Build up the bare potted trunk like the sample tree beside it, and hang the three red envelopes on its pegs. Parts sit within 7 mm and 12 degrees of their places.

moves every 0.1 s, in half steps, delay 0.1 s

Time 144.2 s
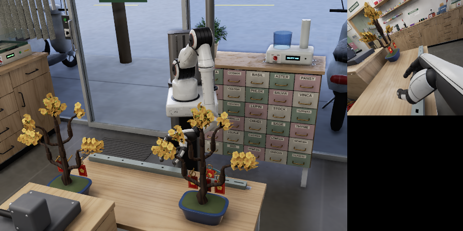C526 R483737616463555425410499544027t521533677i522600678m509562605r486557594l470555584e529607676

R606512511501494497500
R606512511499494498500
R605510512499494498500
R606512514498496497500
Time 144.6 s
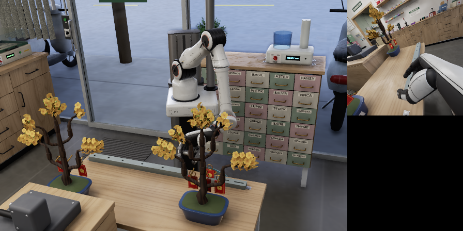C526 R504739618465555424409500542027t521533677i522600678m509562605r486557594l470555584e544610680

R608510514498496497500
R599512504498496501500
R589518487497498502500
R561522473
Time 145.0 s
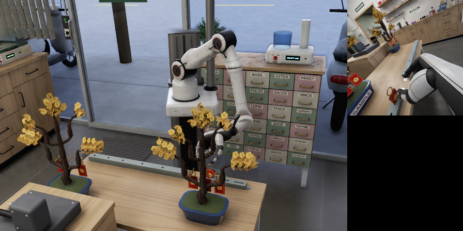C526 R529742619466553422408500540027t521533677i522600678m509562605r486557594l470555584e557615685

R519522467
R496518474500498500500
R494510490
R499500498
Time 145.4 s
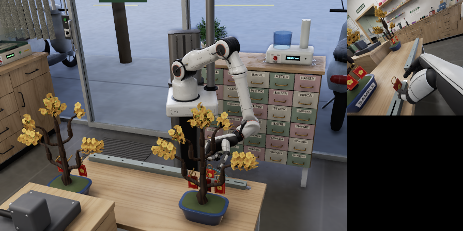C526 R533746613465552422408499540027t521533677i522600678m509562605r486557594l470555584e561622683

hold
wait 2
R498500501
R497500502
hold
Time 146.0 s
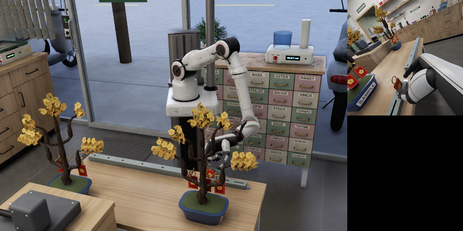C526 R533746613466553422408500540027t521533677i522600678m509562605r486557594l470555584e561623682

hold
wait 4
R494506490
R489512479
R487516475
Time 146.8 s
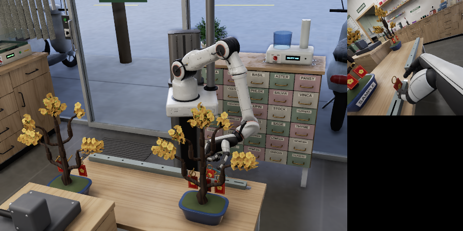C526 R533747612466552422408500540027t521533677i522600678m509562605r486557594l470555584e560623682

R488516477
R490512480
R490510485
R495504492
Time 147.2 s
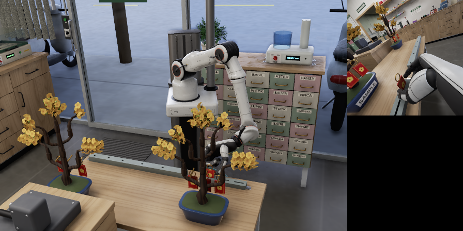C526 R530751607466552422408499540027t521533677i522600678m509562605r486557594l470555584e559627678

R497500499
hold
hold
R498496501t500503500i500497500
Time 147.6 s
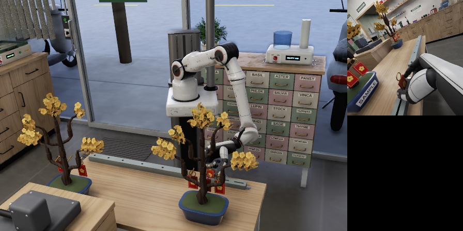C526 R530751605466552422408500540027t521533677i522600678m509562605r486557594l470555584e559628677

Rt500505500i500495500
R498496501
R499492503t500504500i500495500
R500474504t500504499i500495499m500500499r500500499
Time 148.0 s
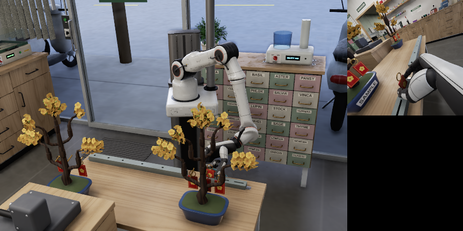C526 R530751605466553422408500540022t521536677i522597678m509562605r486557594l470555584e558628677

R497454507t501509498i501490497m500500496r500500496l500501497
R478442509502500499500t501514497i502485496m500499495l501500496
R453440511503500498500t501514497i502487497m500500495r500500496l501501496
R424460508503502498500t501515497i501486497m500500495r500500496l501501496
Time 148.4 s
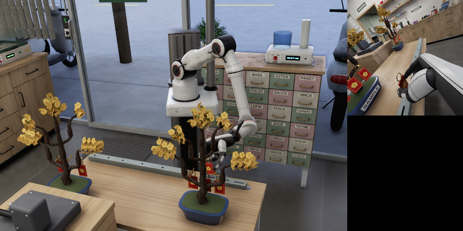C526 R527741607467554422408500539020t521537677i522595678m509561601r486557591l470556581e556620680

R404480501504502500500m500500495r500500496
R395492498504502500500m500500496r500500496l500501497
R396494497503502498500m500500496r500501496l500501497
R396496500503502498500m500500496r499501496l500501497
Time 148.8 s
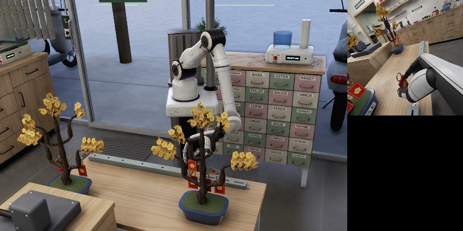C526 R506737607467557425408500540020t521537677i521595678m509561595r486557586l470557577e543611679

R396496500503504498500m500500496r499501496l500501497
R393494499
R394492501502504499500m500502498r500501497l500501498
R397490501502506499500
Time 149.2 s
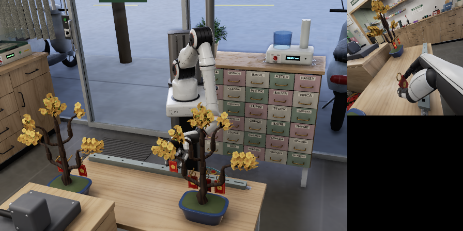C526 R483737606467559426409501541020t521537677i521595678m509562591r486558582l469558574e529607676

R397486501501506502500
R397486501501506502500m500501499r499502499
R398488503
R396488504501504502500
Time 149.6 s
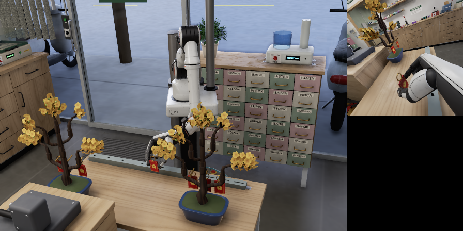C526 R461734607465560428410500544021t521537677i521595678m509564590r486560580l469559573e515604676

R394486505501504502500
R397484506501504502500
R396486507500504500500
R397486509500504500500
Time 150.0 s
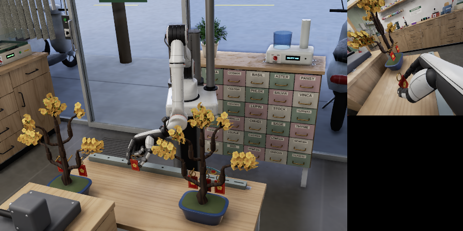C526 R438732608464561430411500545021t521537677i521595678m509564589r485560580l469559573e501602678

R397484509
R397484509501502502500
R396484511
R396484511500500500500
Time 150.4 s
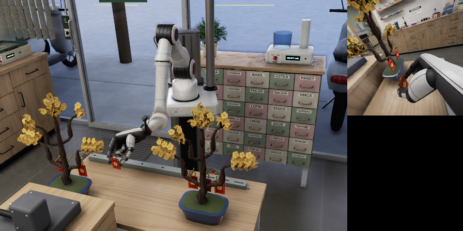C526 R418730609463562430411500546021t521537677i521595678m509564589r485560580l469559573e488601682

R398484510500498500500
R396482511502496499500
R396482511502494499500
R398482510502494499500
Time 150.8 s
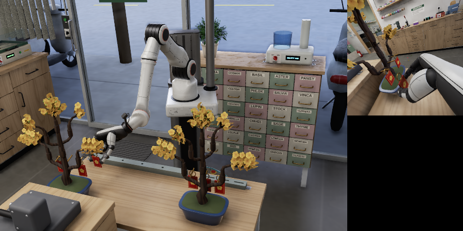C526 R393726612466563430410500544021t521537677i521595678m509564589r485560580l469559573e476601687

R408484511504492500500
R430486509503492501500
R449488506502494499500
R476492503t500515496r500501499
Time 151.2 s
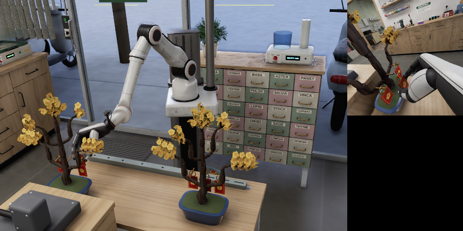C526 R375724614471565430408500538021t521537677i521595678m509564589r485560580l469559573e467602693

R494494502
R501498502499502503500
hold
hold
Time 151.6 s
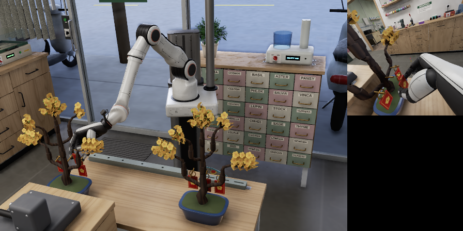C526 R373723614471565430407500538021t520538676i521595678m509564589r486561580l469559573e465603694

hold
hold
R504496500
hold
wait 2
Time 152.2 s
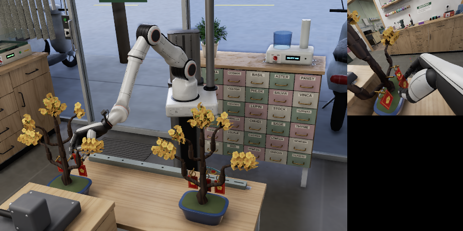C526 R373723614471565430408500538021t520538676i521595678m509564589r486561579l469559573e465603694

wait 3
R496500486502500499500
R489504471504502500500
R486506464
R489508467
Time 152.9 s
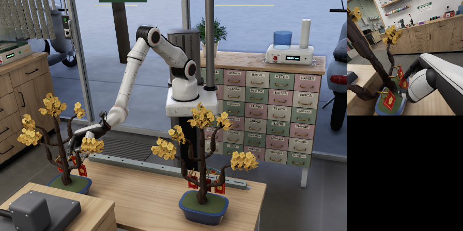C526 R372724610471566431408499539021t520538676i521595678m509564589r486561579l469559573e465604692

R491510478
R495512489
R501508497
hold
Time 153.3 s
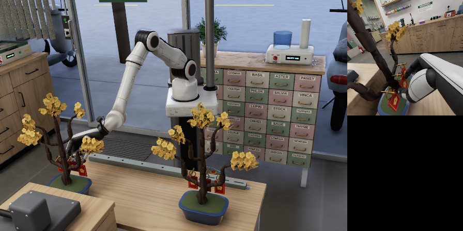C526 R369727605470566431408499539021t521538676i521595678m509564589r486561579l469559573e463609688

R502500503
R501500502
Rt500510498i502489498
Rt500504499i501496499
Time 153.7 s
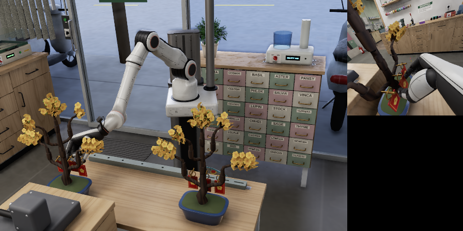C526 R369727605470566431408499539021t521538676i521595678m509564589r486561579l469559573e463609688

Rt500499500i500501500
R501502502t500499500
Rt500498500i500502500
R501498502t500498500i500502500
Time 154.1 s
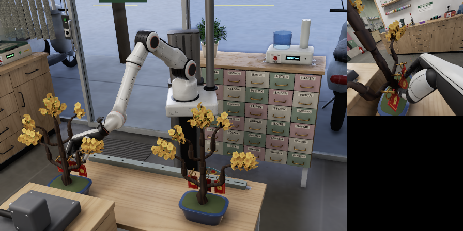C526 R370728605470566431408499539023t521536676i521597678m509564589r486561579l469559573e463609688

Rt500496500i500505500m500499502r500499502l500499502
Ri500503500m500499508r501496504l501498505
Ri500502500m500497511r500497509l500498504
Rm500498510r500499506l501498508
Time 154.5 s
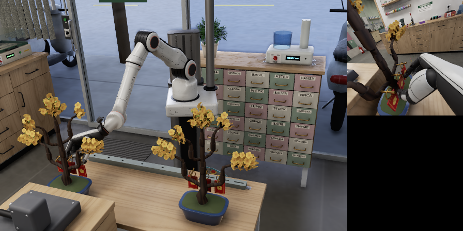C526 R369728605470566431408499539028t521532676i521601678m509563594r486558583l469557576e463609688

Rm499500508r500500504
Rm500500503r500500503l501499506
R502496503m500501503r500500503
Rr500500503l501500502
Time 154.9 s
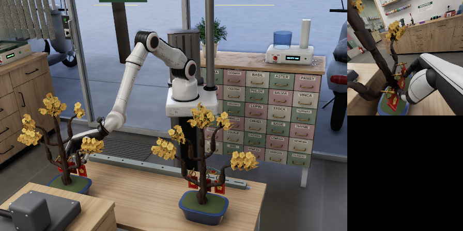C526 R369728605470566431408499539028t521532676i521602678m509561603r486557589l469556583e463609688

Rm500501502r500500503
R501498502r500500503
hold
R504490510t501496500i500503500r500500501
R509478522
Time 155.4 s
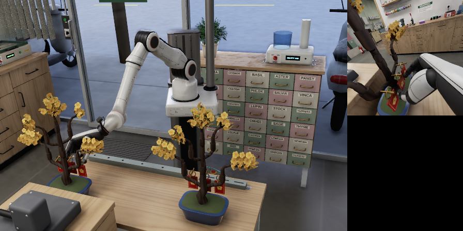C526 R369728605470566431408499539029t521532676i521602678m509562605r486557593l470556584e463609688

R517460539i500502500
R523448552
R525444558
R527444558
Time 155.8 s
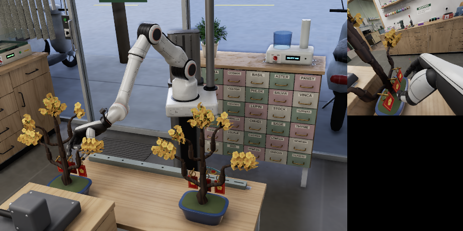C526 R373719614470566431408499539034t521528676i521605678m509562605r486557593l470556584e467601694

R522450550
R516462537
R509478522
hold
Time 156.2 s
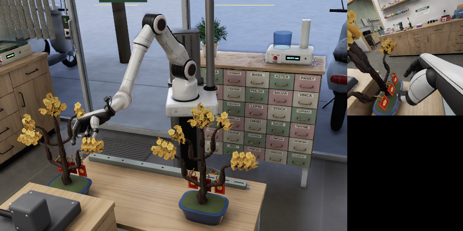C526 R378710624470566431408499539034t521528676i521605678m509562605r486557593l470556584e473592704

R501496502
hold
hold
hold
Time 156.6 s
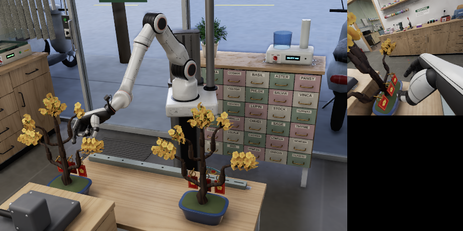C526 R378709624470566431408499539034t521528676i521605678m509562605r486557594l470556584e474591705

hold
hold
hold
hold
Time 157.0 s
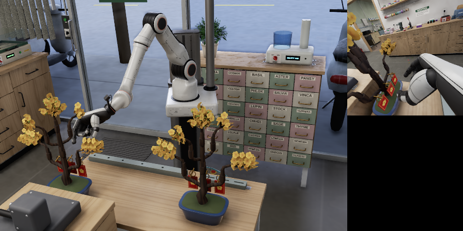C526 R378709624470566431408499539034t521528676i521605678m509562605r486557594l470556584e474591705

done
